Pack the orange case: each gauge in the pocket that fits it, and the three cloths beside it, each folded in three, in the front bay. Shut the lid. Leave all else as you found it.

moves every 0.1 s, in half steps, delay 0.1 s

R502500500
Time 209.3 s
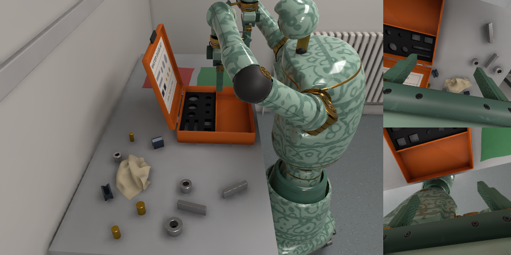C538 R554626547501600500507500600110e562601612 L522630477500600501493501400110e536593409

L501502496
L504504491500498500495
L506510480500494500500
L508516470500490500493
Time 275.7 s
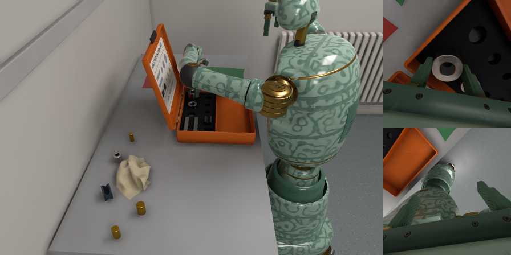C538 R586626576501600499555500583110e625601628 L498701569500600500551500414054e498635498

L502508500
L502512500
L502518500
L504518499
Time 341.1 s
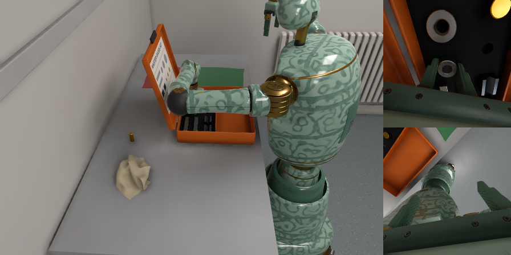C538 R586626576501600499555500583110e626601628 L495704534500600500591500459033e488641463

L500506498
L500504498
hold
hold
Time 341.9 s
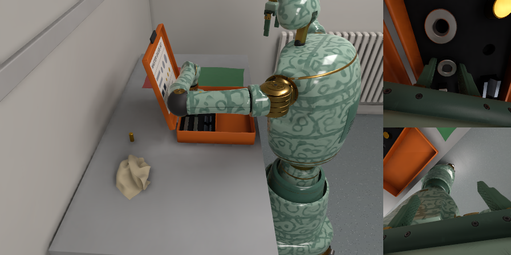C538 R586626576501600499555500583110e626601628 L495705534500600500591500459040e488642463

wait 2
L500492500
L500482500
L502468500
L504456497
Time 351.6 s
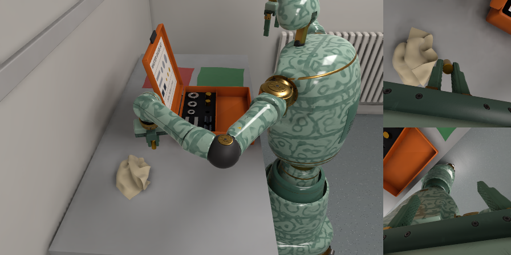C538 R586626575501600499555500583110e625601628 L464683456496597525599501513017e519638397

L593500497502512498500e554512465
L589498504500510498500
L580498514500510498500
L571500528500510498500
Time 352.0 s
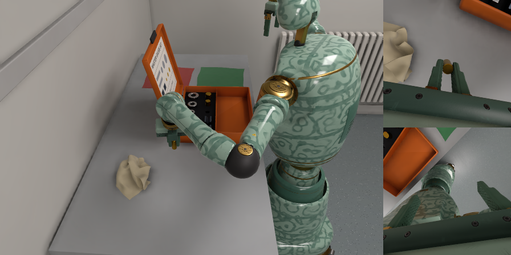C538 R586626575501600500555500583110e625601628 L483684456498597526600501505017e531640390

L561500541502508498500
L550500555502508498500
L542500567500508500500
L534500579500506500500
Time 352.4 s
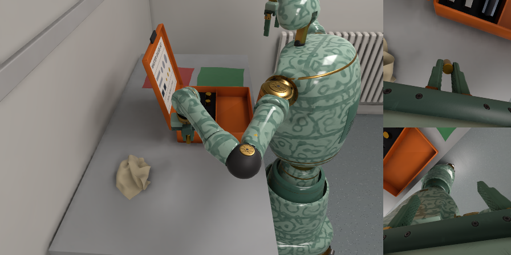C538 R586626575501600500555500583110e625601628 L494684466500597526600500499017e532640389

L528500586502506500500
L525500591502506500500
L523500591500506500500
L525500591500506500500e422484569
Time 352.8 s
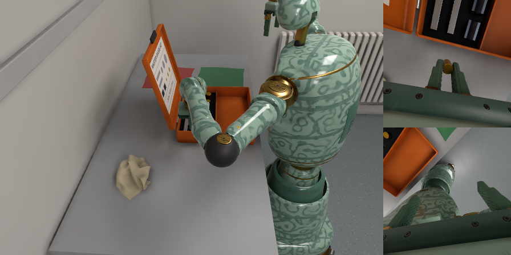C538 R586626575501600500555500583110e625601628 L500684483501597525600500495017e518638398

L525500593502506500500e428484576
L523500591e433484583
L523500591502504500500e439486590
L523500591502506502500
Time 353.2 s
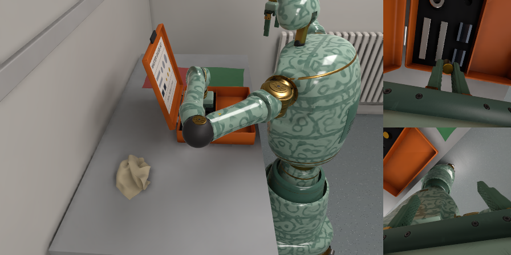C538 R586626575501600500555500583110e625601628 L505685502502597525600500491017e503635414

L525500591502506502500
L525500593502506500500
L523500593502506500500
L522504587
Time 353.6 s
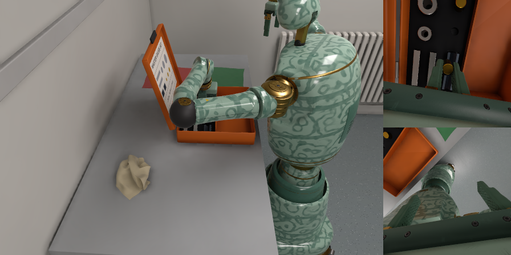C538 R586626576501600500555500583110e625601628 L510685521504597525599500487017e492633435

L520508578500504500500
L516520558500504500500
L510534537
L504540518
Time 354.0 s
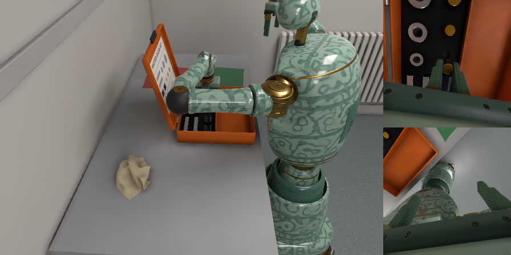C538 R586626576501600500555500583110e626601628 L514688536504597524599500484017e489633453

L502540508
L500538502e498514502
L502534500
L502522500
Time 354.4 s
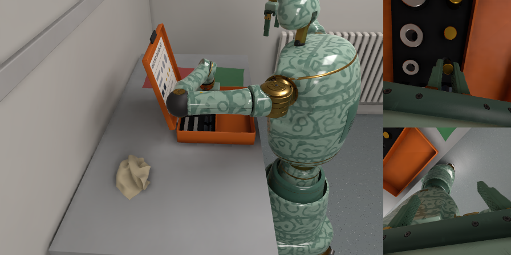C538 R586626576501600499555500583110e626601628 L514697537504597525599500484017e488638456

L502514498
L500506498
hold
hold
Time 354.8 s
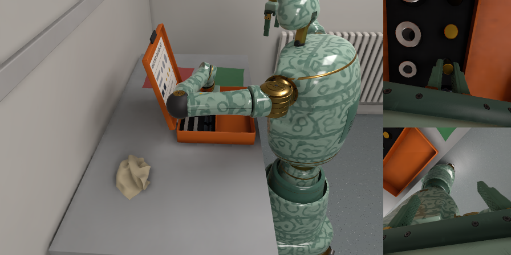C538 R586626576501600500555500583110e625601628 L514700537504597525599500484017e488639456

hold
L500500502
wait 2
L502502500
L502504500
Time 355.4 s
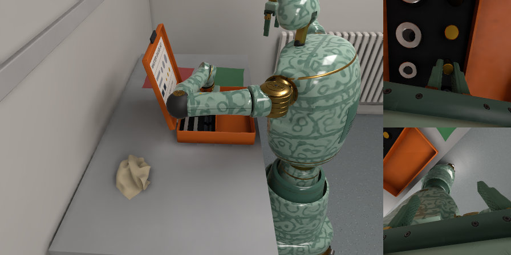C538 R586626576501600499555500583110e625601628 L514700538504597525599500484017e488640456

L502508500
L500508498
L500508498
L500508500
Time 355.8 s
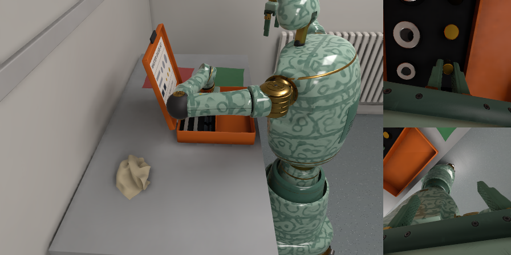C538 R586626576501600499555500583110e625601628 L514702538504597525599500484017e488641456

L502508500
L502508500
L502508498
hold
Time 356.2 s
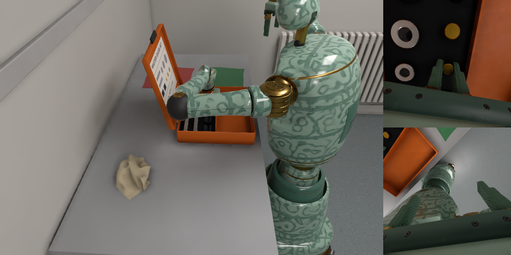C538 R586626576501600499555500583110e625601628 L514704538504597525599500484017e488642457

hold
hold
L500500500502500500510
L500500500502500500508
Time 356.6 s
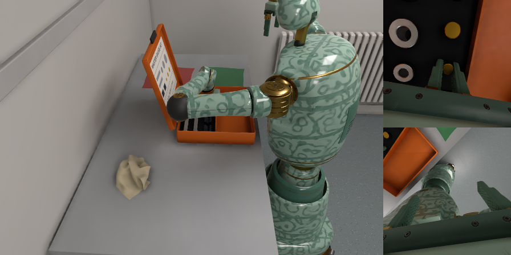C538 R586626576501600499555500583110e625601628 L514705537504597525599500484017e488642456

hold
hold
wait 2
L502492500
L502482498
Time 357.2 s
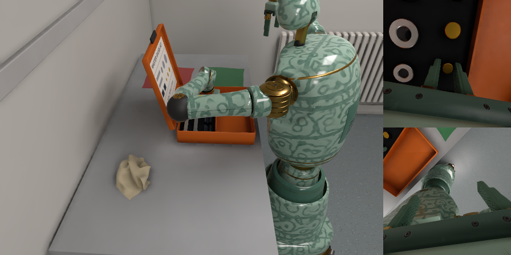C538 R586626576501600499555500583110e625601628 L514705537504597526599500484025e488642456

L501470496
L499458494
L498446490
L496438482498498500500
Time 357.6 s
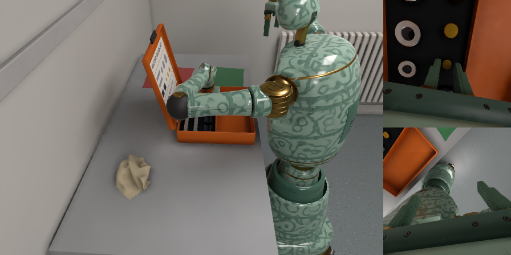C538 R586626576501600499555500583110e625601628 L514699537504597526599500484025e488639455

L493444465496494501500
L487454446496488501500
L481472424496484499500
L476486411494480499503
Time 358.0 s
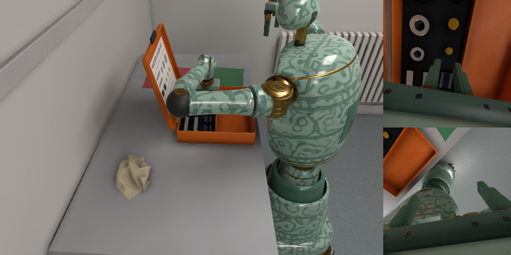C538 R586626576501600499555500583110e625601628 L513688530503597524599500488025e489633448

L473492406492478500500
L472492404491478498500
L472492404493478497500
L474494403494476499500
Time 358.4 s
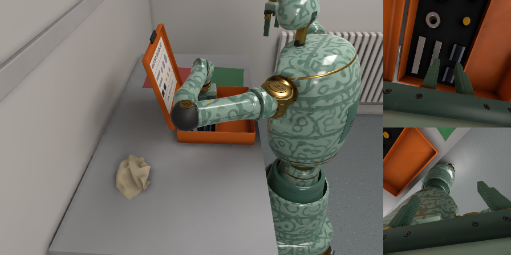C538 R586626576501600499555500583110e625601628 L507685511500598521600499503028e495633428

L474494403492476500500
L474492403492478500500
L474492403492478500500
L474494403492478500500
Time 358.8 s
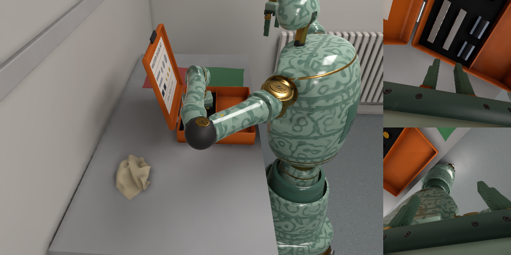C538 R586626576501600499555500583110e625601628 L501684491498599517598499520028e506635410

L472494404492478500500
L471492406492476500500
L468492413491474498500
L464496422491474498503
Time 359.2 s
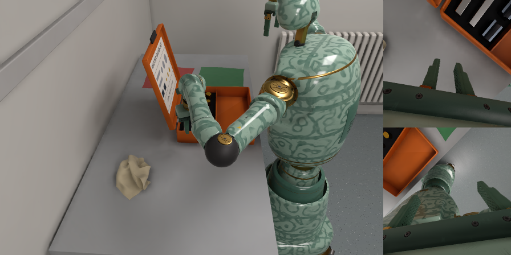C538 R586626575501600499555500583110e625601628 L496682471496599512594499535028e520638397

L458498433494472499500
L452498442496468499500
L449498451496466499500e504506497
L446500456496464499500
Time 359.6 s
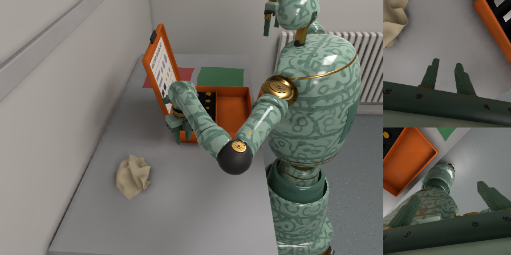C538 R586626575501600499555500583110e625601628 L487681457496600508584499554031e527639392

L445500460498464498500
L445500460498466498500
L447500460498466498500
L445500460498464498500
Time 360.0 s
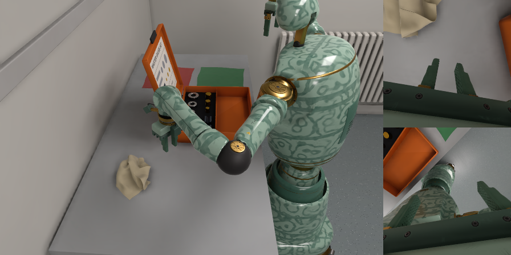C538 R586626575501600500555500583110e625601628 L476681448497600505568499573031e525639393

L445500460498464498500
L445500462498466498500
L445500460496466499500
L445500460496466499500
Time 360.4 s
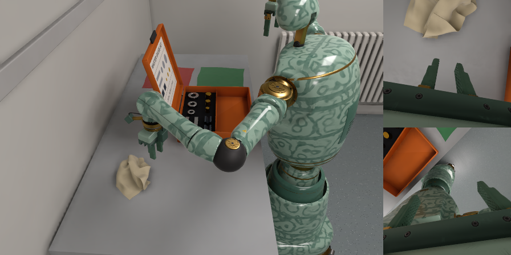C538 R586626575501600500555500583110e625601628 L465681440498600504547498588031e522639395

L447500462498464498500
L447498460498464500500
L447498460498466500500e474490522
L447500462498466498500e472488522
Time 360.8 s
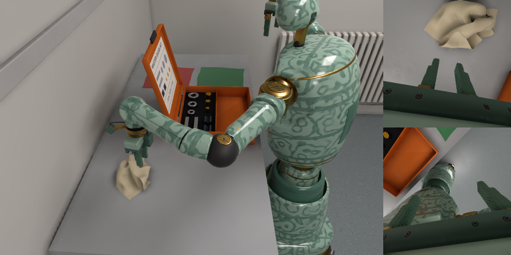C538 R586626575501600500555500583110e625601628 L453681432499600502523499597031e517638399

L452510465496470499500e472492522
L460524471496474501500e477498519
L472542481498484500500e486502513
L486554491500492500500
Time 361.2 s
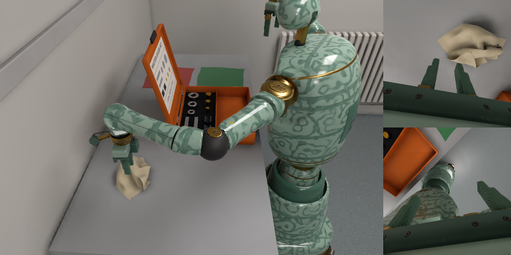C538 R586626576501600499555500583110e626601628 L443684425501600500501500600031e512636404

L497554496
L500548498
L500534500498500502500
L502522500
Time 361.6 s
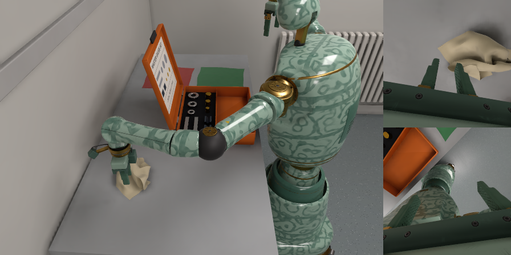C538 R586626575501600500555500583110e626601628 L441695423501600500498500600031e510638405

L502510500
hold
hold
hold
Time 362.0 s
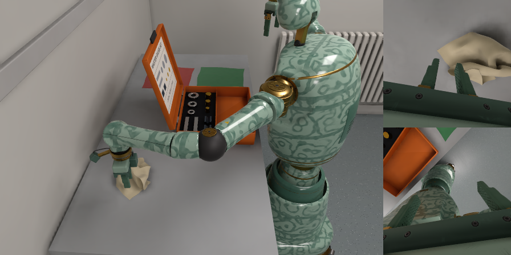C538 R586626575501600500555500583110e625601628 L441698423500600499498501600031e511638405

L500502500
L500508500
L502516500
L502524500
L500534498
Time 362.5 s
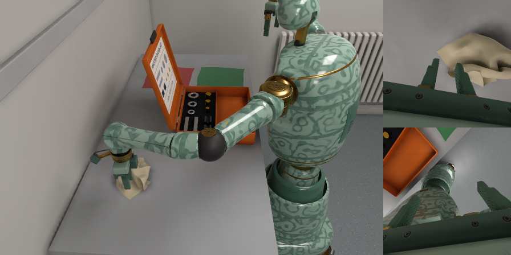C538 R586626575501600500555500583110e625601628 L441700423500600499498501600031e511639405

L500540498500500500497
L500540500
L500534500
L500526500
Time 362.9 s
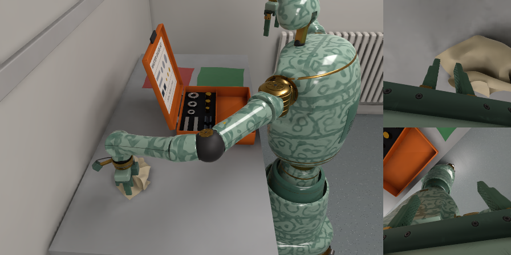C538 R586626575501600500555500583110e625601628 L441709423501600499498501600028e510640406

L502520500
L502514500
L502512500
L500510500
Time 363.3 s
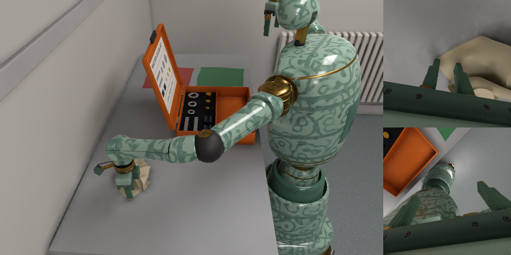C538 R586626575501600500555500583110e625601628 L441713423500600499498501600028e509641406

L500508500
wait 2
L500508498500500500500
hold
L500506500
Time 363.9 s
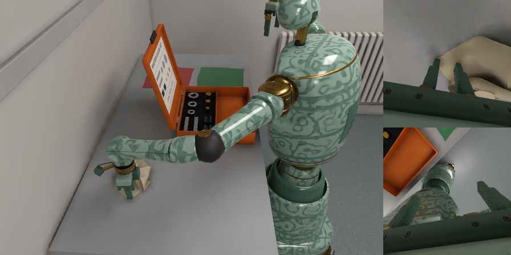C538 R586626576501600499555500583110e625601628 L441713423500600500497500600028e509641406

L500504500500500500497
hold
hold
hold
L500504498500500500497
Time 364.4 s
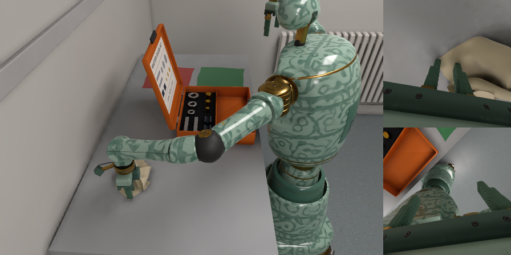C538 R586626576501600499555500583110e625601628 L441713423500600500497500600025e509641406

L500504498500500500496
hold
hold
L502504500500502500497
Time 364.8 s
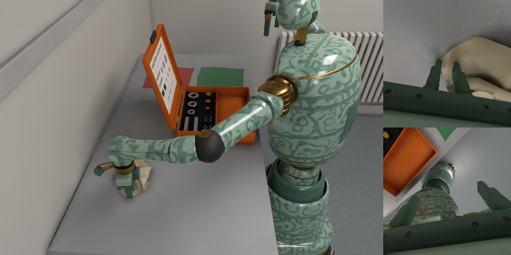C538 R586626576501600499555500583110e625601628 L441713423500600500497500600022e509641406

hold
hold
hold
L500504498500500498496
hold
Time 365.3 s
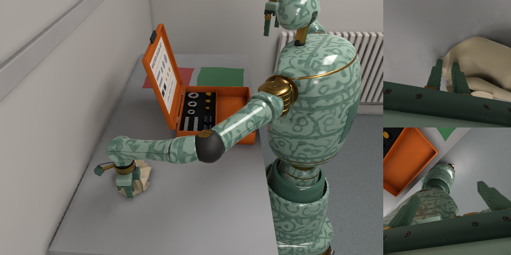C538 R586626576501600499555500583110e625601628 L441713423499600500498500600019e509641406

hold
hold
L502504500500500500497
hold
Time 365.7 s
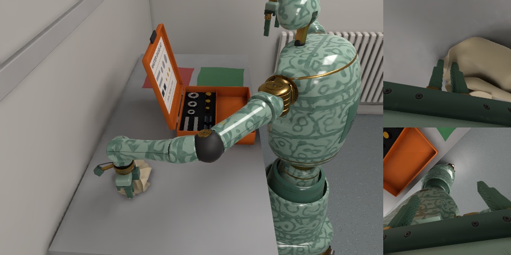C538 R586626576501600499555500583110e625601628 L441713423500600500498500600015e509641406

hold
hold
L500504498500500500497
hold
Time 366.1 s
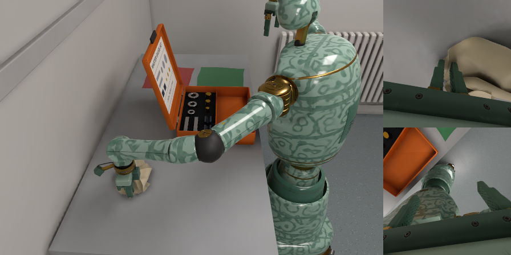C538 R586626576501600499555500583110e625601628 L441713423500600500498500600009e509641406

hold
hold
L500504500500500500497
hold
L502504500500500500505
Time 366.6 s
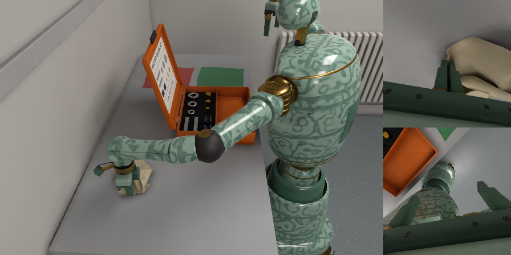C538 R586626576501600499555500583110e625601628 L441713423500600500498500600003e509641406

hold
L500504500500500500504
L500504498500500500497
hold
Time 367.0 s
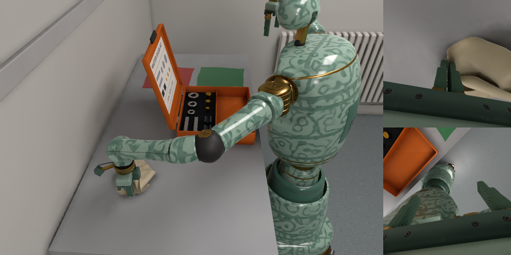C538 R586626576501600499555500583110e625601628 L441713423500600500497500600002e509641406

L502504498500500500504
L502504498498500500495
hold
L500504498500500498500
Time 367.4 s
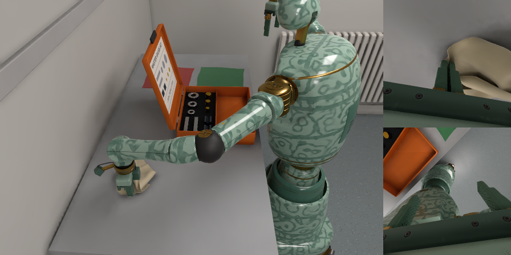C538 R586626576501600499555500583110e625601628 L441713423499600500498500600002e509641406

hold
hold
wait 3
L502500500
L502496500
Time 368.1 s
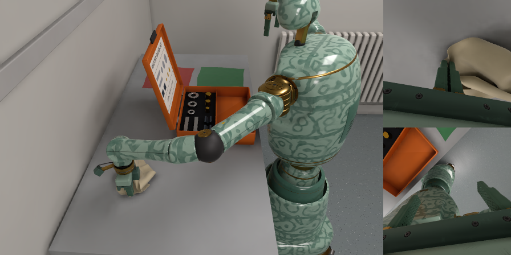C538 R586626576501600499555500583110e625601628 L441713423500600500497500600002e509641406

L500486502
L503476504
L503468505
L504462507
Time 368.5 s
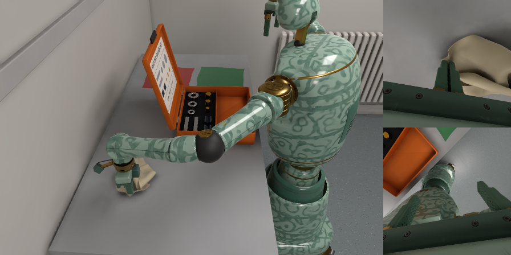C538 R586626575501600500555500583110e625601628 L442710424500600500497500600002e510641406

L504454509
L504448511
L504440511500500502500
L507436513500502502500
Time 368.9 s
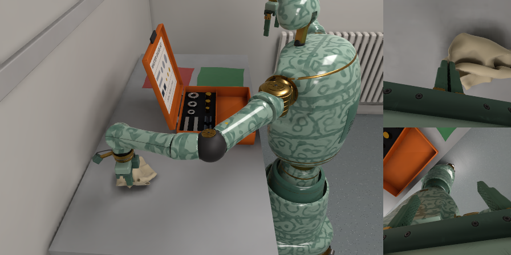C538 R586626575501600500555500583110e625601628 L442700426500600500498500600002e511639405

L511434514501502504500
L515436515499504504500
L518438517500504508500
L520440518502506510500
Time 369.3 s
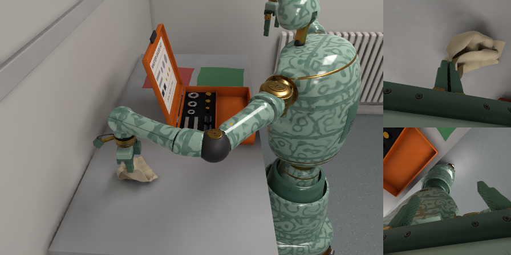C538 R586626575501600500555500583110e625601628 L445686429496600500500500600002e513637402

L524442520502508512500
L527442521503510514500
L529442521501510516500
L529442523502510518500
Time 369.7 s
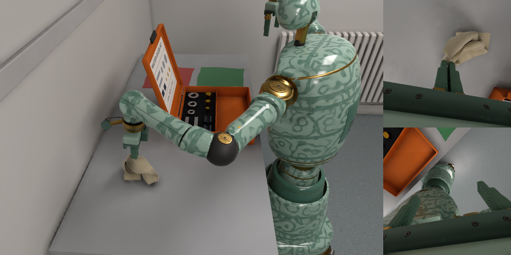C538 R586626575501600500555500583110e625601628 L450674433486599502506499600002e518637398

L531442520502510518500
L531442520504510518500
L531442522504512518500e516506487
L531442522504512518500e512506489
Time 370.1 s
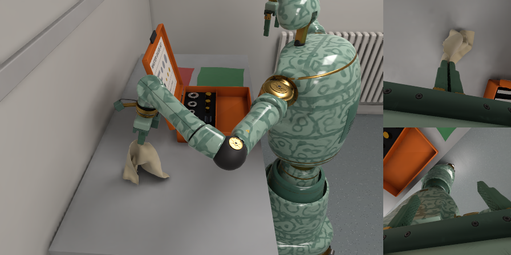C538 R586626575501600500555500583110e625601628 L456662437473596505513499599002e523637395

L531444522502510518500e509504492
L531444522501510516500e507502496
L533444522503510516500
L533444524503510516500
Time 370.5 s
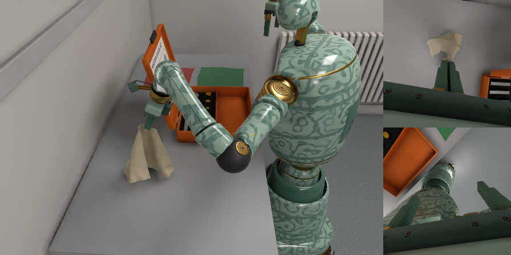C538 R586626575501600500555500583110e625601628 L463650442461592509521500598002e525638393

L537446523503510514500
L539448523503512514500
L542450524505512513500
L542450524504510511500
